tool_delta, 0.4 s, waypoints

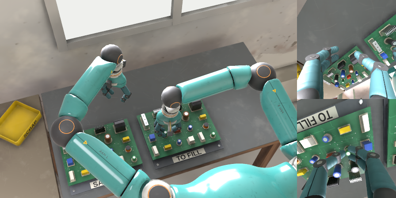R 76 1235 692, -3 100 0, -100 -3 -6, 4, tips 0 -10 145, 12 11 146, -12 11 146. L -116 1157 804, 0 100 0, 90 0 -45, 38, tips 0 28 146, 12 -27 147, -12 -27 147. Base. Camera 1289, 0 83 56, 100 -1 0

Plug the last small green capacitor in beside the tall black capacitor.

R500500507500500500502t500498500i500502500m500502500 L500500500500500500501t500500501i500500500m500499500 B500500500
